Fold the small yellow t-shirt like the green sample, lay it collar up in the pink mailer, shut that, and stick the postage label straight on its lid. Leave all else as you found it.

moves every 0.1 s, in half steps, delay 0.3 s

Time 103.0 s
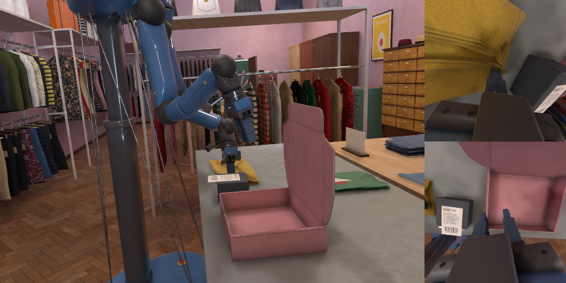C512 R525552494529596502532493405030e458530545 L512607565503589454515454413000e457528646

R490514533500500504500 L504476514501500498507
R489516535500500504500 L510480515501502498510
R487518539500500504500 L516482516500506496500
R486518540500500504500 L521482519500510496507
R487516541500500504500 L527480521503512495500
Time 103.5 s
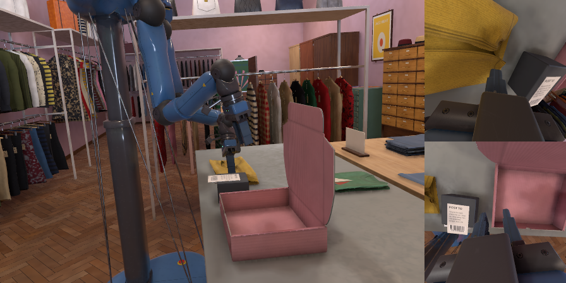C512 R523556501525597502532493405030e454531550 L513600569504588453515453413000e454529650

R488516540500500504500 L532482521503512495505
R488516540500500504500 L532484521501512494500
R486518543501500505500 L533484519502512492504
R486518548502500504503 L532486516504514493500
R484518551501502503500 L530488515503514495505
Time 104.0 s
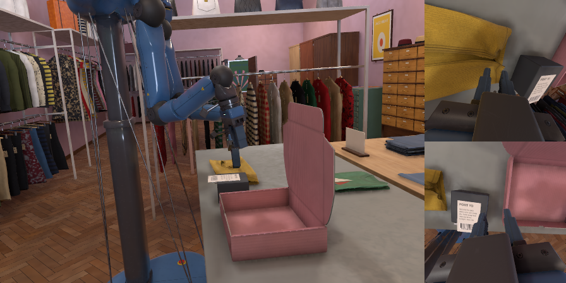C512 R519561513521598501532494406033e446532557 L520594575504589454503454411019e456529651

R485518554500502504500 L526492515503510495500
R486520556500502504504 L521494512503508495500
R485520558500502504500 L516494509500508496500
R484522560500502504500 L513496505500506496500
R485522558501502505500 L511498504502506497500
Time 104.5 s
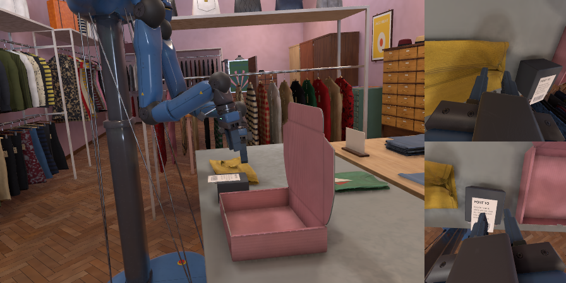C512 R515566525517599501531495405036e438531561 L528591579504590456491456410028e460528650

R487522555502502504500 L511498504501506498504
R486522552502502504503 L514498504501506498500
R487522550501502505500 L514498504502506497505
R490522545500502504500 L511498504502506497500
R491524539500502504500 L509498505499506497500
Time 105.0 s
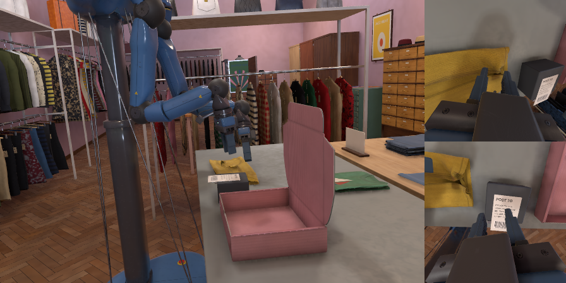C512 R511572543512599500529497404040e427529561 L532590581503590457484458411028e463527649

R493524535501502505500 L510498503499506497500
R494526534501502505500 L510498503501506498500
R495530532500502504500 L510498503501504498500
R494530531500502504500 L508498502501504498504
R495530529501502505500 L506498501501504498500
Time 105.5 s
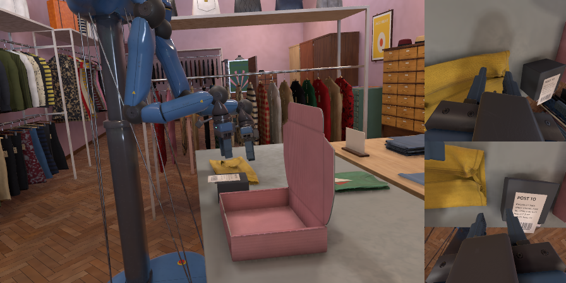C512 R508578553508600500528498404040e424529558 L535590582504590457478459412033e465527648

R496530527501502505500 L505498503501504498505
R498528524500502504500 L505500503
R498522520500502504500 L503500502501502498506
R497516512 L502498501
R498510508 L502498501
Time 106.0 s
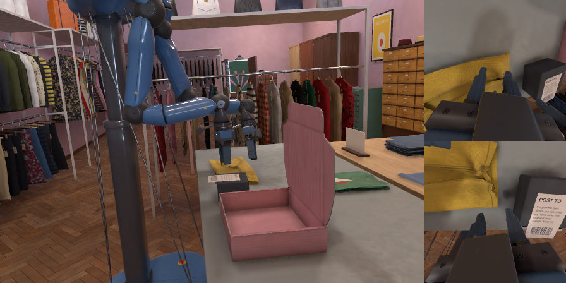C512 R507588562502600500526499403040e426529554 L537590583503591458473460412038e467526648

R499504506502500501500
hold
R500500500
hold
hold
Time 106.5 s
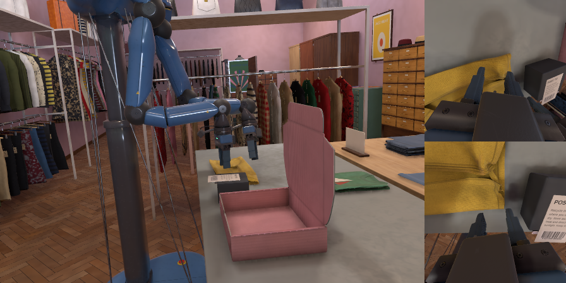C512 R506591565500600500525500403040e427530553 L538590583503591458472461412039e467526648

R500504500500502500500
R498510499500504500503
R497520501500506500500
R496528502500508500504
R498534503500508500500
R496536502500510500500
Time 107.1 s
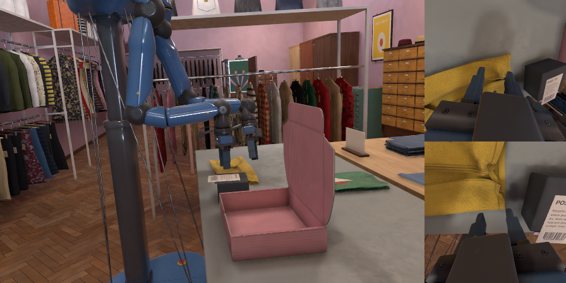C512 R506592565500600500523500403040e427530553 L538590583503591458472461412039e467526648

R496538502500512500500
R496538502500510500500
R497534501500510500500
R497530501500510500504
R499522502
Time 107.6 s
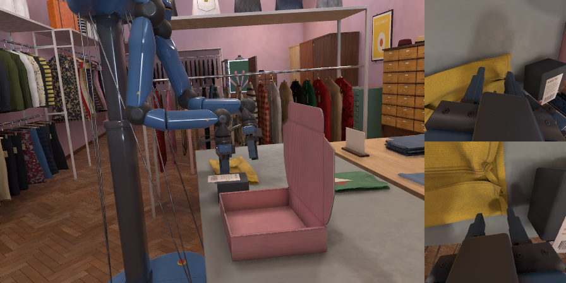C512 R505602565500600500514500401044e428530553 L538590583503591458472461412039e467526648

R499514502500502500500
R497506501500502500500
hold
R500500500
hold
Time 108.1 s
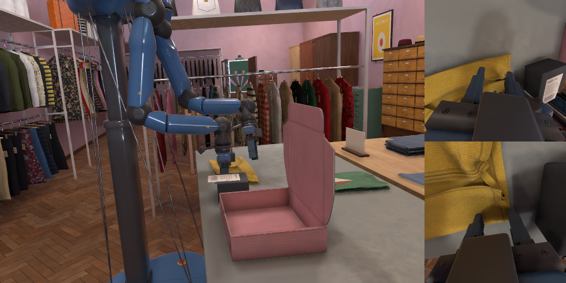C512 R505609566500600500508500400048e429530553 L538590583503591458472461412039e467526648

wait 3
R500502500
R500506500
R500506500
R500506500
hold
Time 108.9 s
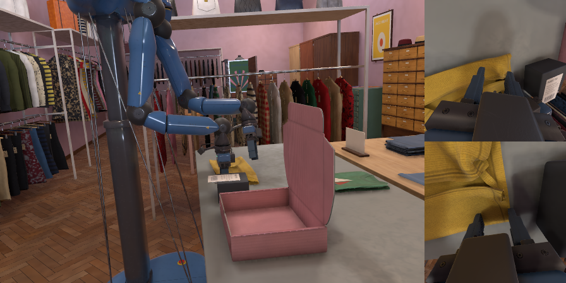C512 R505610566500600500507500400048e429530553 L538590583503591458472461412039e467526648

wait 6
R500506500500500500494
hold
hold
hold
hold
hold
